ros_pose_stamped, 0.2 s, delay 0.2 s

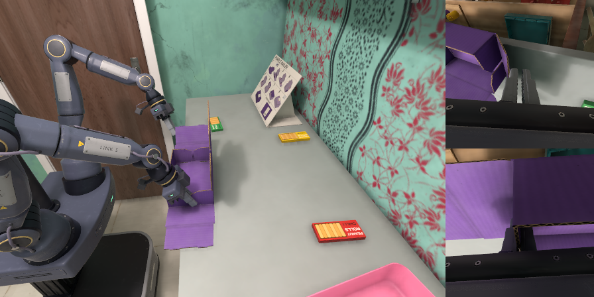R 521 -116 823, 46 0 -89, 2 100 1, 3. L 454 210 896, 40 -41 -82, 18 91 -37, 6. Base. Camera 588 -649 1402, 6 81 -58, 99 -11 -4
right_pose: {position: {x: 0.5214, y: -0.1159, z: 0.8231}, orientation: {x: 0.009, y: 0.971, z: 0.004, w: 0.239}}
right_gripper: {position: 0.0027}
left_pose: {position: {x: 0.4541, y: 0.2101, z: 0.8961}, orientation: {x: 0.049, y: 0.952, z: -0.205, w: 0.220}}
left_gripper: {position: 0.0059}
base: {forward: 0.0000, left: 0.0000, turn_left: 0.000}

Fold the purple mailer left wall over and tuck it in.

right_pose: {position: {x: 0.5212, y: -0.1160, z: 0.8223}, orientation: {x: 0.002, y: 0.971, z: -0.001, w: 0.240}}
right_gripper: {position: 0.0000}
left_pose: {position: {x: 0.4848, y: 0.1582, z: 0.9149}, orientation: {x: 0.055, y: 0.949, z: -0.231, w: 0.210}}
left_gripper: {position: 0.0459}
base: {forward: -0.0001, left: -0.0001, turn_left: 0.000}
